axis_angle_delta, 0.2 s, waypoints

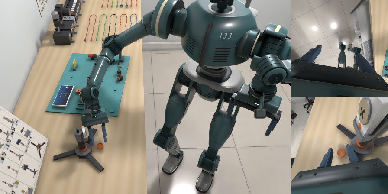R 515 -273 42, 48 51 -71, 73 -69 -1, 42. L 387 253 372, 0 0 -100, 0 -100 0, 110. Base. Camera 1003 269 1025, -59 -37 -71, -53 85 0

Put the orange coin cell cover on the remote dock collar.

right position: -0.1 -0.1 -0.9; rotation: -0.99 0.12 -0.03 0.1; gripper: 4.3
left position: 0.0 0.0 0.0
base: -0.1 0.0 0.0
